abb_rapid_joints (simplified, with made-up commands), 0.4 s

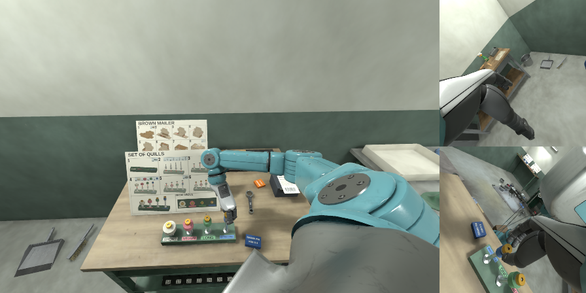R joints 36 54 -50 93 91 -105 -124, 307 -326 976, 0 1 -100, -91 41 1, 24, tips 15 27 124, 24 67 126, 6 66 125. L joints 37 120 -38 135 71 -56 71, 330 462 1231, 1 0 -100, -87 -50 -1, 96, tips 15 12 123, 21 -106 124, 4 -106 125. Torso joints 469. Base. Head -46 36. Camera 87 -62 1541, 56 -58 -59, -72 -70 0
T_ROB_R: MoveAbsJ [36.2,53.9,-49.6,92.8,90.7,-104.8,-124.5], v10, fine, tool0;
T_ROB_R: g_MoveTo 23.8;
T_ROB_R: Set_thumb [14.8,27.4,124.3];
T_ROB_R: Set_index [23.8,66.6,125.7];
T_ROB_R: Set_middle [6.5,65.9,125.2];
T_ROB_L: MoveAbsJ [37.4,119.6,-37.9,135.5,71.4,-56.3,70.8], v10, fine, tool0;
T_ROB_L: g_MoveTo 96.0;
T_ROB_L: Set_thumb [15.2,12.0,123.1];
T_ROB_L: Set_index [21.2,-105.7,124.2];
T_ROB_L: Set_middle [4.1,-106.2,125.3];
Set_torso [469.1];
Set_base [0.0,0.0,0.0];
Set_head [-45.8,36.4];

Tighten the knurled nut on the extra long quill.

T_ROB_R: MoveAbsJ [36.1,53.9,-49.7,92.9,90.5,-104.7,-124.0], v10, fine, tool0;
T_ROB_R: g_MoveTo 16.2;
T_ROB_R: Set_thumb [14.8,31.9,124.3];
T_ROB_R: Set_index [23.8,61.6,125.7];
T_ROB_R: Set_middle [6.5,61.9,125.2];
T_ROB_L: MoveAbsJ [37.4,119.7,-38.0,135.5,71.4,-56.2,70.8], v10, fine, tool0;
Set_base [-0.1,-0.1,0.0];
Set_head [-45.6,36.4];
